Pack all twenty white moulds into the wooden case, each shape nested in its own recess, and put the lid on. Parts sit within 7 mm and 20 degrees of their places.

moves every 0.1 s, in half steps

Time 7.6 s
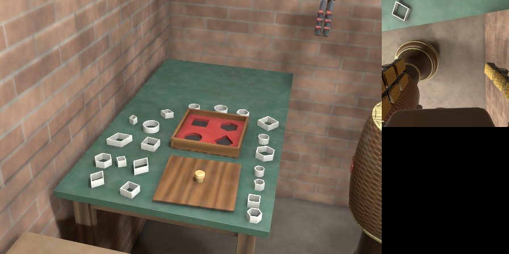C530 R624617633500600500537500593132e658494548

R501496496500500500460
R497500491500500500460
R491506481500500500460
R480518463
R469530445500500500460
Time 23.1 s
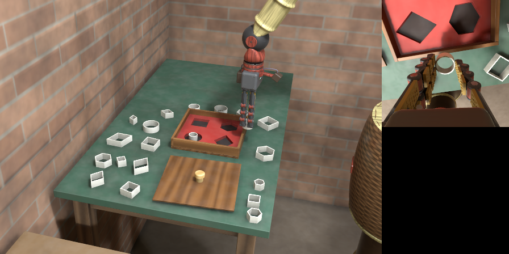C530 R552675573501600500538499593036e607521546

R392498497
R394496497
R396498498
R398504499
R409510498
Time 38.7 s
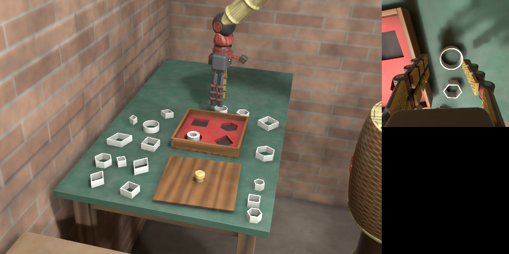C530 R535680623500600499537501593064e599544573

R512504516
hold
R502496499
hold
hold
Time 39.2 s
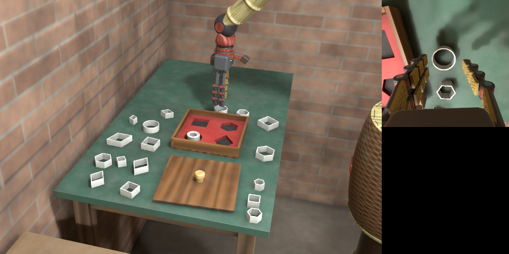C530 R537682627500600500537500593064e600545574

hold
hold
R499496496
hold
hold
R501496496
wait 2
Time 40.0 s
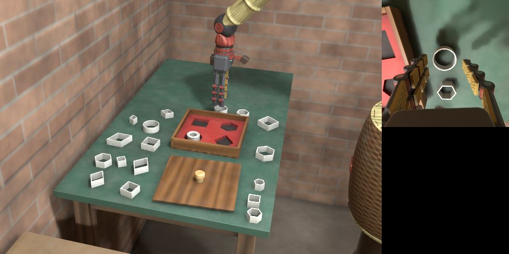C530 R537682626500600500537500593064e599545574

R501504496
R501514496
R501526496
R501532496
R501526496
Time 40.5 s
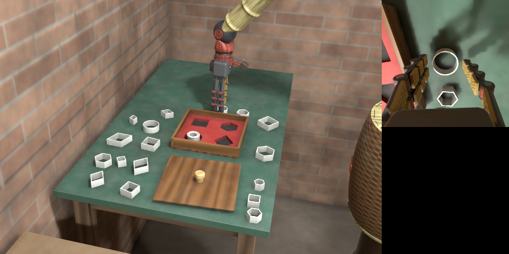C530 R537688626501600500537500593064e598549575

R503516497
R503506497
hold
hold
R501496498500500500481
R501496498
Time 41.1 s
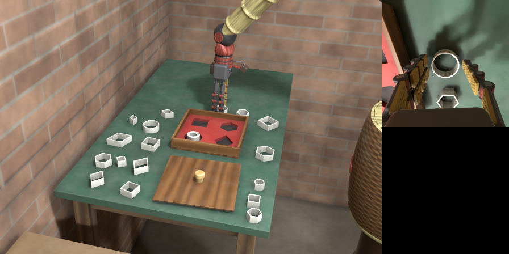C530 R537690626500600500537500593064e597551575

hold
hold
hold
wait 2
R501496498500500500493
R501488498500500500504
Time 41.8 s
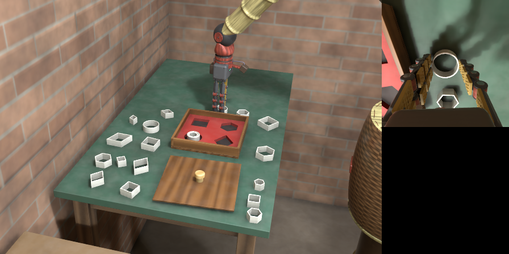C530 R537690626501600500537500593050e597551575

R502474499
R500454492
R495432482
R480430461
R467450429500500500500
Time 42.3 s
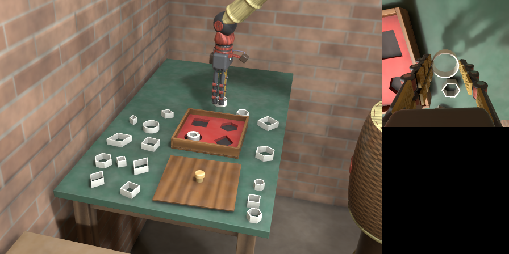C530 R536679624500600500538500593050e599542571

R457476408
R450490402
R450496402
R452498402
R454498403
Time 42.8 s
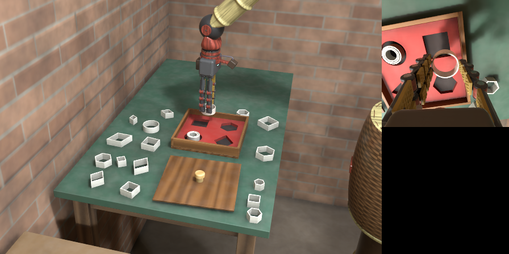C530 R523675599501600500538499593050e593538557

R454502403
R456506410
R463510422
R472510441
R482508463
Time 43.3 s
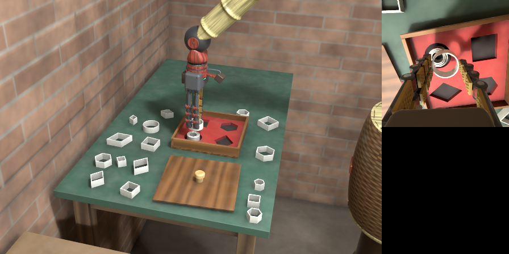C530 R511678574501600500537499593050e586540546

R491502481
hold
hold
hold
R502498501
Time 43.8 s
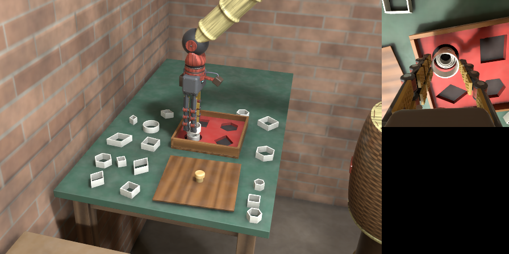C530 R510679572500600500537500593050e585541544

hold
R503498503
hold
hold
hold
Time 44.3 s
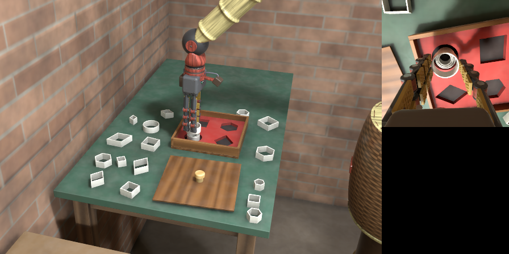C530 R510679572500600500537500593050e585541545

R502500501
R504504501
R504506501
R503508503
R504508501
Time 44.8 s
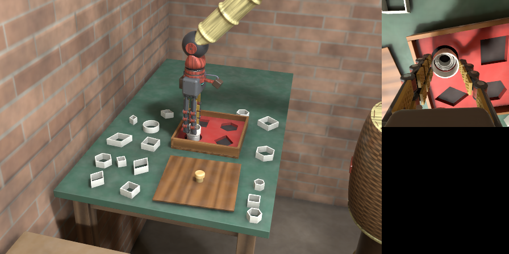C530 R510681572500600500537500593050e585542545

R504508501
R502506501
R502506501
R502506501
R502508501
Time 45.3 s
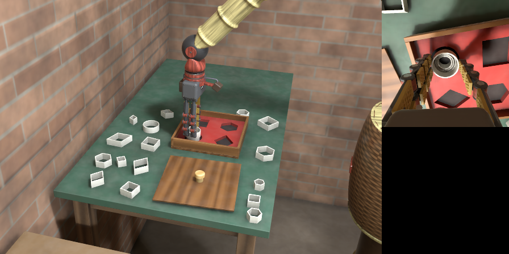C530 R510684572500600500538500593050e584544545

R502508501
R504508499
R504508499
R502508501
R502506501
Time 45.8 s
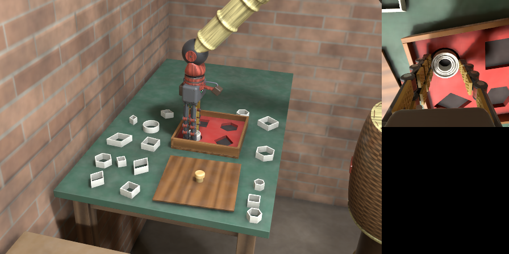C530 R510687572500600500538500593050e583546546

R502506501
R504504501
hold
R502496501
hold
R502496501
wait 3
R504496501500500500510
R504496501500500500507
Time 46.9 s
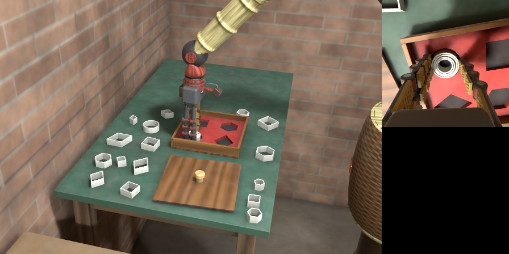C530 R510688572500600500538500593050e583547546

hold
hold
hold
hold
R502492501
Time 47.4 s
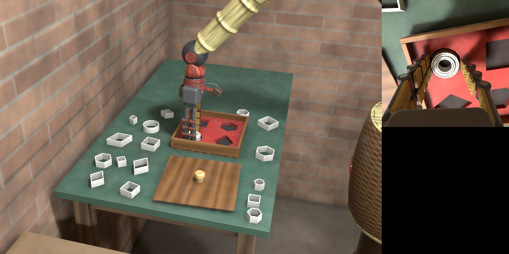C530 R510688572500600500538500593057e583547546

R502480501
R506464493499500502484
R522450475
R542450452500502500500
R557466429
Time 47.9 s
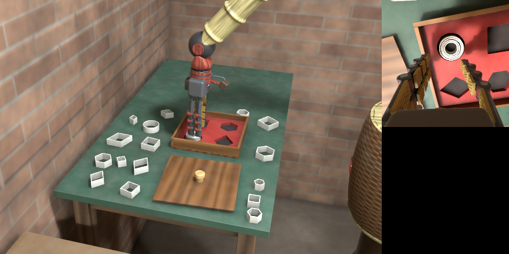C530 R515678565499600500538500592057e588538542

R565486415
R569498410
R568498412
R570498414499502498500
R570496412
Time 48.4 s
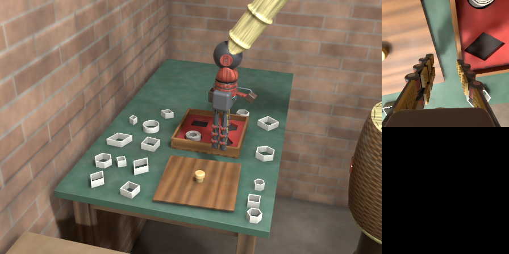C530 R533678541500600501539499592041e596526529

R571496411498502499500
R568498412
R568504412
R565506415
R558510426
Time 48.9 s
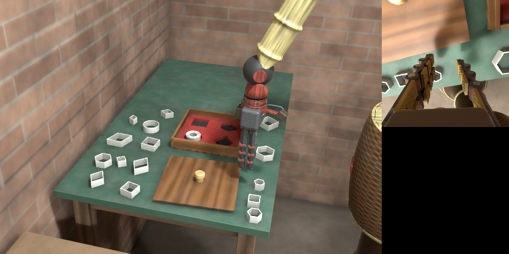C530 R551679517500600501540499592041e604520516

R549512442498502499500
R535512460
R520508477
R509502490
hold
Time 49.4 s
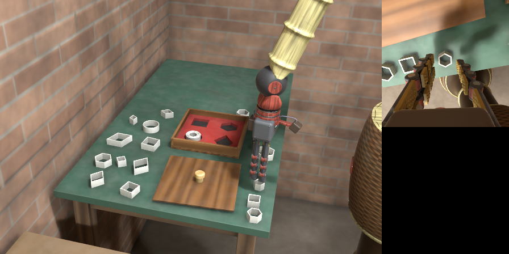C530 R557682509500600500541500591041e605520511

hold
hold
hold
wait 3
R504504501
R504514499
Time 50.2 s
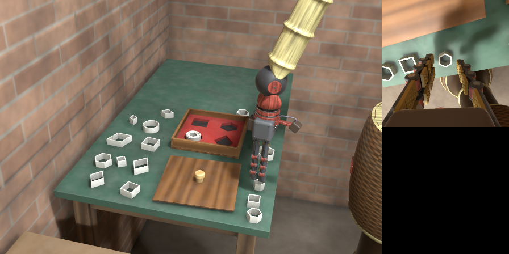C530 R557683509500600500541500591041e605520511

R504524499
R502528501
R502524501
R502516501
R504506501
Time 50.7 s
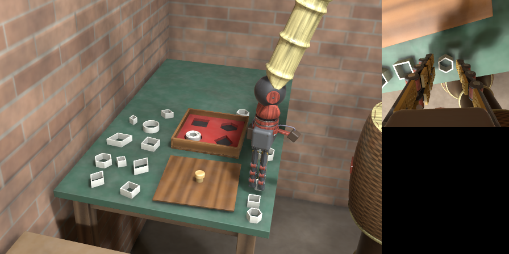C530 R557690509500600500541500591041e601525511

hold
hold
R504498501500500500481
hold
hold
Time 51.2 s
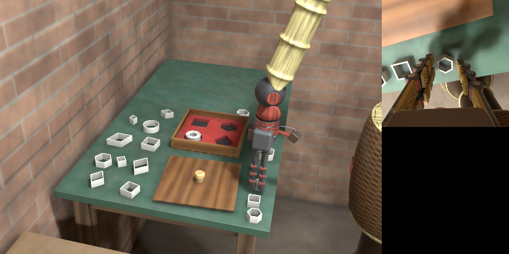C530 R558690509500600500541500591040e600525511

R502496501
hold
hold
hold
R502496501500500500491
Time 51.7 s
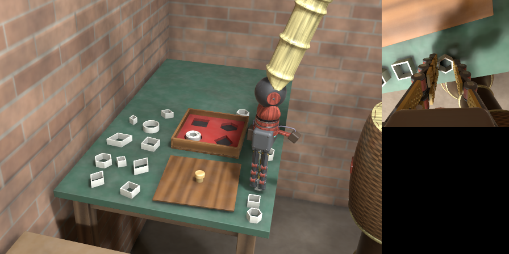C530 R558690509500600500541500591028e600525511

R502490501
R502476501
R502456507500502500500
R499434516500506500500
R494432542500508500500
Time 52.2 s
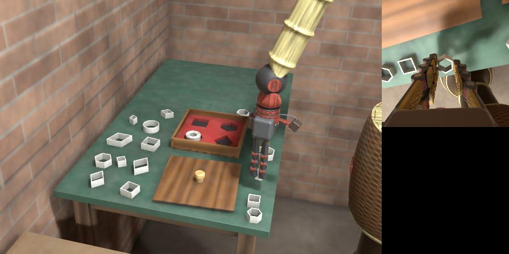C530 R557680511499600500543500590028e606519512

R488452576500510500500
R483476599500512500500
R480490609501514498500
R482496609502514499500
R484498608502514501500
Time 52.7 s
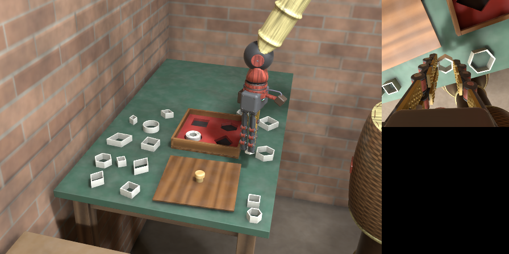C530 R552675535501600499552501585028e607517525

R484496608502512501500
R484496608502512501500
R482498609504514501500
R482500607502514501500
R482500607502512501500
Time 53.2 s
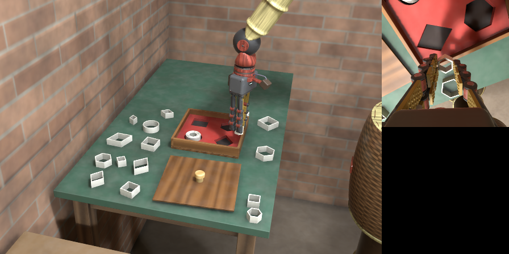C530 R547675566500600499563501578028e605522541

R484504608502512501500
R485508600502512501500
R486510588502512501500
R491510566
R495508544504504501500
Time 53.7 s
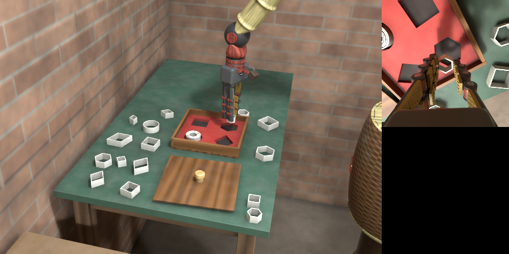C530 R543678589500600499570501572028e603529554

R497502524
hold
R500496500500500500500
hold
hold
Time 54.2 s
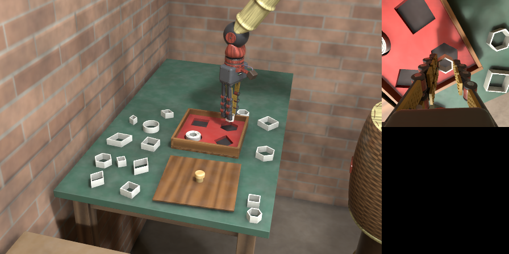C530 R542679591500600500570500571028e602530555

R502500499
R502504499
R501508496
R501508498
R502508499
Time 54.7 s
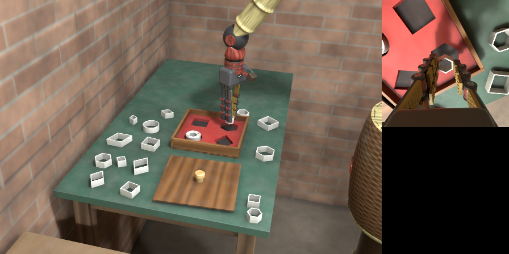C530 R542681591500600500570500571028e601532556

R502508499
R502508499
R502506501
R502506501
R502506501
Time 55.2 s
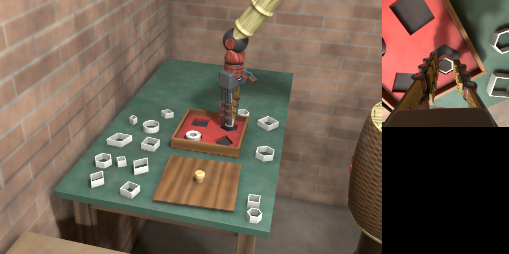C530 R542684591500600500570500571028e600533556

R502508499
R502508499
R502508499
R502508499
R502508499
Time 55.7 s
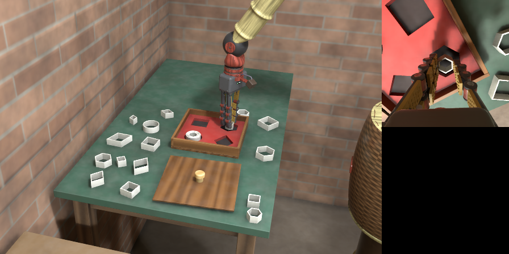C530 R542687591500600500570500571028e599535557

R502508499
R502504501
hold
hold
R501498498
hold
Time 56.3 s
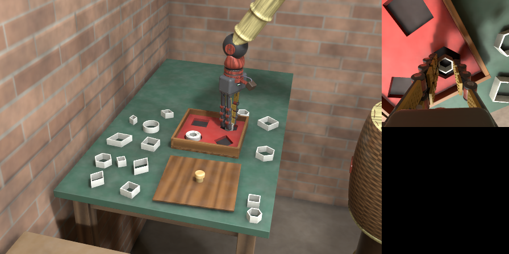C530 R542688591500600500570500571028e599536557

hold
hold
R502498499
hold
hold
R503498497500500500510
R502498499500500500506
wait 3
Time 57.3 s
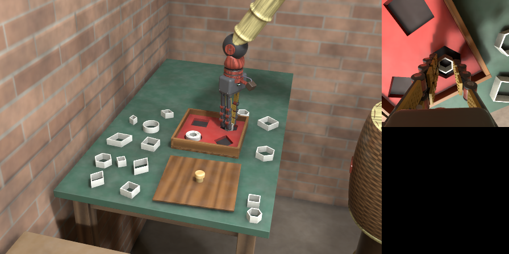C530 R542688591500600500570500571028e598536557

hold
hold
hold
R501488498
R501474498
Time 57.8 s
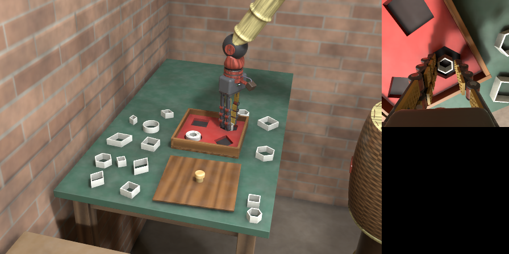C530 R542688591500600500570500571034e599536557

R503458484500502500515
R506450458500508500500
R505454428500510500500
R507474402500512500500
R508492390500512500500
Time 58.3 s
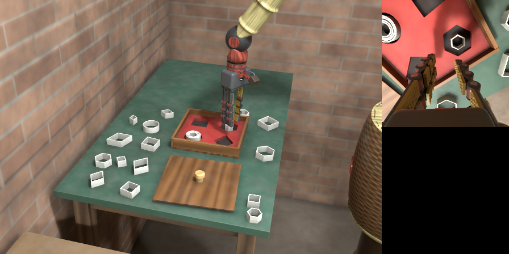C530 R543678577500600500575500566038e602527547

R509498388498512499500
R508496390498512499500
R511498388498514499500
R509496388498514499500
R509496388498512499500
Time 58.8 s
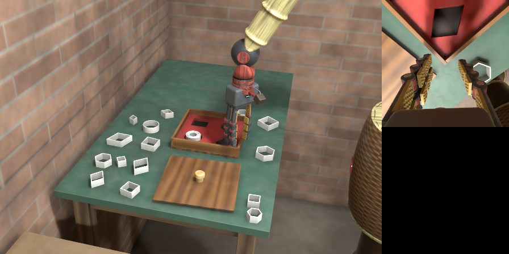C530 R545678546500600501583499556049e602522531

R508498390498512501500
R508498390498512501500
R508496390498512499500
R508496390498512499500
R510498390498514501500
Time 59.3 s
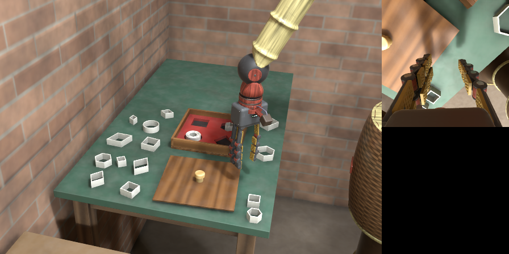C530 R547678519500600501588499548049e603520514

R508498390498514501500
R508500390498512501500
R507502387498512499500
R506508395498512499500
R506512410496510501500
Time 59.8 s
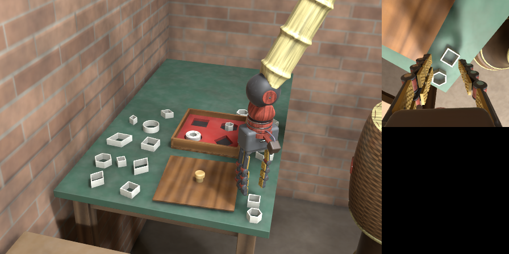C530 R549679486500600502593499536049e603521498

R506514431496508501500
R503510455
R503506476498502499500
hold
hold
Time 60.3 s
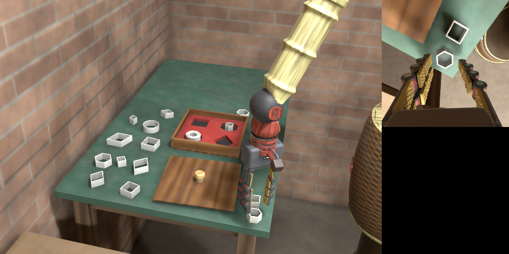C530 R550683475501600501595499532049e602524491

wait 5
R501496502
hold
hold
hold
R502504501
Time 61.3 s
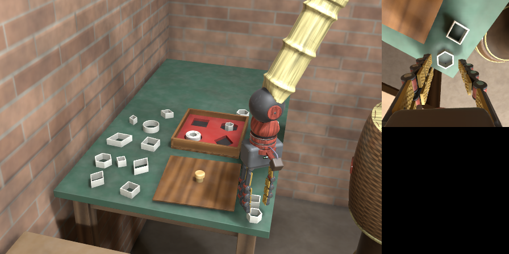C530 R549682475501600500595499532049e602524492

R502512499
R504524499
R504528499
R504526501
R502514501
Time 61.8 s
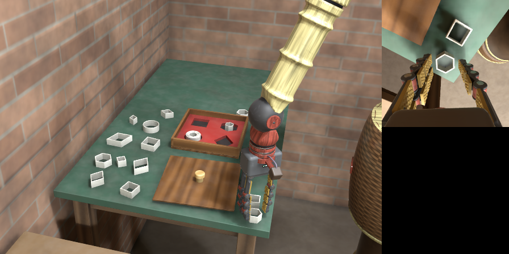C530 R550688475501600500595499532049e599528490

R502504501
R504498501
hold
R502498501499500502480
hold
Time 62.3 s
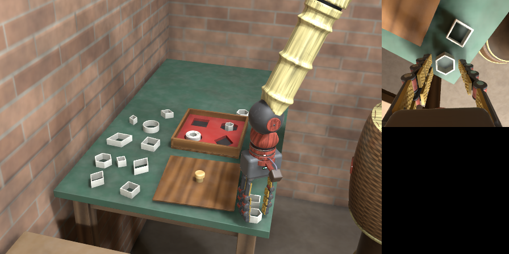C530 R550690475500600500595500532049e599529490

hold
hold
hold
hold
hold
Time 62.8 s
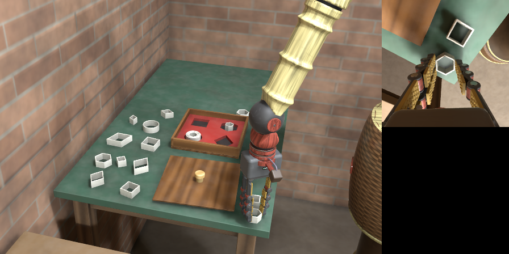C530 R550690475500600500595500532035e599529490

hold
R503488503500500500492
R503476503
R502456507
R502434515500496500500
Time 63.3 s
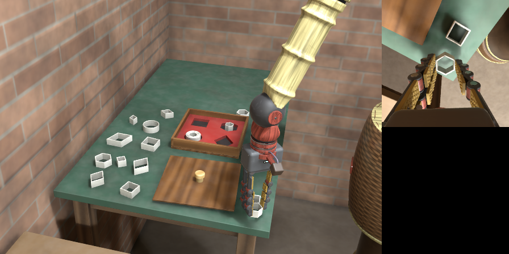C530 R550684476500600500595500532034e601526491

R499432539500492500500
R499450573501490498500
R496474597501490498500
R495490607501490498500
R495498607502488501500
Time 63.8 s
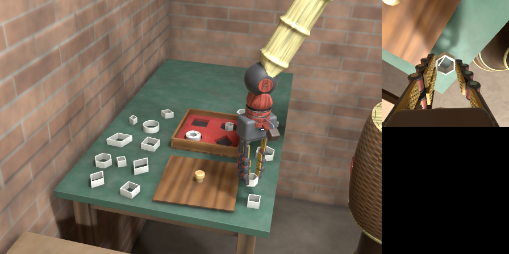C530 R548675498500600499591500541034e606518504

R497498608502488501500
R497496608502488501500
R497496608502488501500
R497498608502488499500
R495498607502488499500
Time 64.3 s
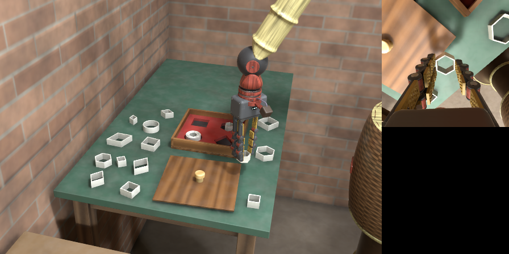C530 R547675523500600499586500550034e605519519

R494498609504488501500
R494498609504488501500
R497498608502488501500
R497498608502488501500
R494498609502488501500
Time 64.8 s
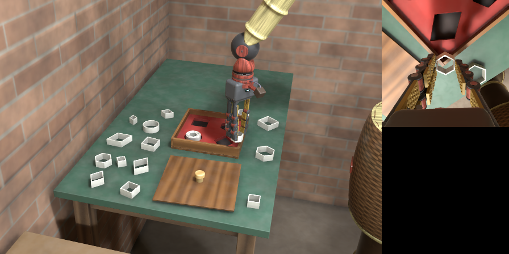C530 R544675555500600499580501560034e604521534

R497498608502488499500
R497500608502488501500
R495504607502488501500
R495508599502488501500
R497510587502490501500
